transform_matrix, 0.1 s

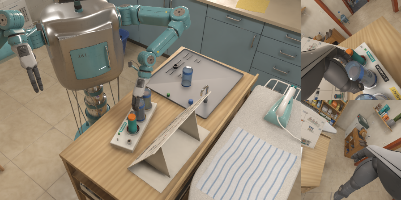R 442 -272 443, 0 0 -100, 100 0 0, 96, tips 15 -12 123, 21 106 124, 4 106 125. L 457 128 145, -2 1 -100, -77 64 2, 64, tips 15 -7 124, 24 -87 125, 6 -86 126. Base. Camera 1342 -221 1142, -63 29 -72, 43 90 0
right matrix: -0.003 1.000 0.002 0.442 1.000 0.003 0.001 -0.272 0.001 0.002 -1.000 0.443; gripper: 0.096; thumb: 0.015 -0.012 0.123; index: 0.021 0.106 0.124; middle: 0.004 0.106 0.125
left matrix: -0.642 -0.766 -0.016 0.457 -0.767 0.642 0.008 0.128 0.004 0.018 -1.000 0.145; gripper: 0.064; thumb: 0.015 -0.007 0.124; index: 0.024 -0.087 0.125; middle: 0.006 -0.086 0.126
base: 0.000 0.000 0.000

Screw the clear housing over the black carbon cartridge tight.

right matrix: -0.002 1.000 0.001 0.442 1.000 0.002 0.001 -0.273 0.001 0.001 -1.000 0.443
left matrix: -0.291 -0.957 -0.010 0.459 -0.957 0.291 0.001 0.128 0.002 0.009 -1.000 0.145; gripper: 0.065; middle: 0.006 -0.087 0.126
